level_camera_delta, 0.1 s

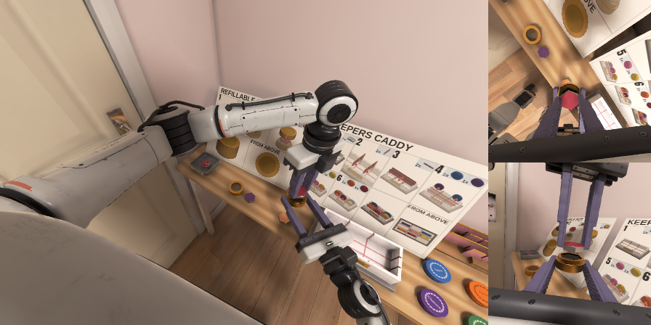R 152 464 292, -33 0 94, 94 1 33, 59. L 155 413 286, 0 100 0, 87 0 49, 37. Base. Camera 591, 0 73 69, 100 0 0

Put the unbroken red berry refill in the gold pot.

R500500500500500500487 L500503500500500500494 B500500500
